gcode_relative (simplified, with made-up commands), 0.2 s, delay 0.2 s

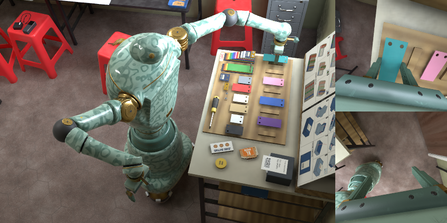R 317 -474 228, 0 0 -100, 0 -100 0, 110. L 501 618 57, 0 0 -100, 29 -96 -1, 51. Base. Camera 871 -901 1701, -36 45 -82, 85 51 -9

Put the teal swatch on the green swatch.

T2 G91 G1 X-34.8 Y-30.4 Z4.4 A0.0 B0.0 C0.0 S41.8
